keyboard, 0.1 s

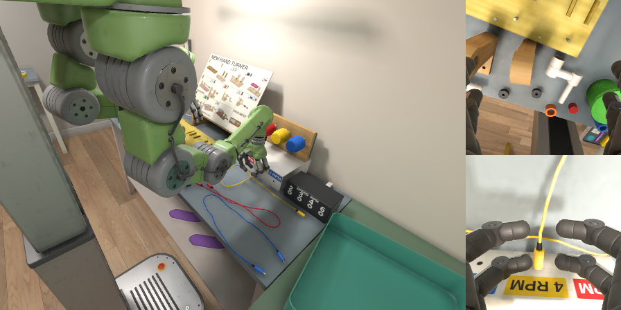R 122 576 727, -1 100 -2, -73 1 69, 21, tips 18 -18 131, 18 19 131, -18 19 130, -18 -19 131. L -190 448 966, 0 100 0, 88 0 -47, 126, tips 18 74 147, 18 -74 147, -18 -74 147, -18 74 147. Base. Camera 635, 4 56 83, 100 -7 0

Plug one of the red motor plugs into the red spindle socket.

R> a9 r2 s5 k1 q4 x1
